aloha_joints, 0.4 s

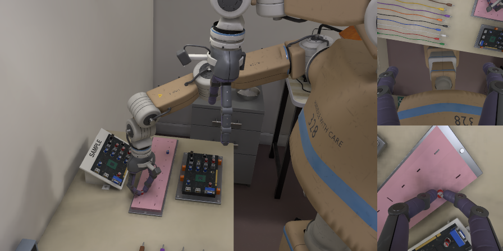R joints 78 6 -114 27 -66 16 84, 501 -261 34, 0 0 -100, 84 55 0, 7, tips 0 -12 146, 0 12 147. L joints 158 -16 -133 74 -32 78 -72, 347 9 470, 0 0 -100, 0 -100 0, 126, tips 0 75 146, 0 -74 147. Torso joints 571. Base. Camera 493 626 848, -12 -83 -54, -99 11 6
[2.757, -0.275, -2.318, 1.292, -0.556, 1.355, -1.264, 1.00, 0.000, 0.075, 0.146, 0.000, -0.074, 0.147, 1.358, 0.098, -1.997, 0.470, -1.154, 0.283, 1.474, 0.05, 0.000, -0.012, 0.146, 0.000, 0.012, 0.147, 0.571, 0.000, 0.000, 0.000]

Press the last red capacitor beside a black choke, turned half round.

[2.757, -0.275, -2.318, 1.292, -0.556, 1.355, -1.264, 1.00, 0.000, 0.075, 0.146, 0.000, -0.074, 0.147, 1.392, 0.153, -1.922, 0.578, -1.198, 0.207, 1.491, 0.00, 0.000, -0.005, 0.144, 0.000, 0.003, 0.143, 0.571, 0.000, 0.000, 0.000]
